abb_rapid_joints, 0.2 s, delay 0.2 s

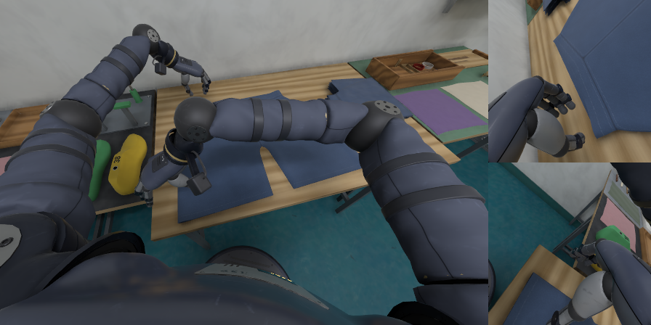R joints 85 -7 -85 103 93 -60 -11, 248 216 100, 0 0 -100, -48 88 0, 96, tips 15 -12 123, 21 106 124, 4 106 125, -13 107 122, -28 104 102. L joints 73 43 -58 57 94 -72 -57, 683 323 80, 12 6 -99, -48 87 0, 38, tips 15 -20 125, 21 -73 125, 4 -73 125, -12 -74 122, -28 -76 110. Torso joints 589. Base. Head 12 56. Camera 119 15 488, 55 12 -83, 21 -98 0
T_ROB_R: MoveAbsJ [84.7,-6.9,-84.9,102.9,92.5,-60.5,-10.7], vmax, fine, tool0;
T_ROB_R: g_MoveTo 96.0;
T_ROB_R: Set_thumb [14.9,-12.0,123.1];
T_ROB_R: Set_index [21.1,105.7,124.2];
T_ROB_R: Set_middle [3.9,106.3,125.3];
T_ROB_R: Set_ring [-12.5,106.7,121.6];
T_ROB_R: Set_little [-28.2,104.4,102.2];
T_ROB_L: MoveAbsJ [73.4,42.8,-57.6,57.0,93.8,-72.2,-56.7], vmax, fine, tool0;
T_ROB_L: g_MoveTo 37.9;
T_ROB_L: Set_thumb [15.3,-20.2,124.7];
T_ROB_L: Set_index [20.9,-72.9,125.3];
T_ROB_L: Set_middle [4.1,-73.4,125.1];
T_ROB_L: Set_ring [-12.4,-74.2,121.7];
T_ROB_L: Set_little [-27.5,-76.0,109.6];
Set_torso [588.6];
Set_base [0.0,0.0,0.0];
Set_head [12.0,56.1];

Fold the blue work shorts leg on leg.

T_ROB_R: MoveAbsJ [85.2,-6.5,-86.7,103.1,92.8,-58.6,-11.0], vmax, fine, tool0;
T_ROB_R: g_MoveTo 71.9;
T_ROB_R: Set_thumb [15.1,6.0,124.7];
T_ROB_R: Set_index [21.0,88.0,126.0];
T_ROB_R: Set_middle [4.0,91.5,125.3];
T_ROB_R: Set_ring [-12.5,91.6,121.7];
T_ROB_R: Set_little [-27.2,93.8,107.2];
T_ROB_L: MoveAbsJ [72.7,42.8,-57.6,57.1,93.7,-71.5,-56.9], vmax, fine, tool0;
T_ROB_L: g_MoveTo 38.4;
T_ROB_L: Set_thumb [15.5,-19.9,124.8];
T_ROB_L: Set_index [20.9,-73.3,125.9];
T_ROB_L: Set_middle [4.1,-73.6,125.2];
T_ROB_L: Set_ring [-12.4,-74.1,121.6];
T_ROB_L: Set_little [-27.5,-76.7,109.6];
Set_torso [589.8];
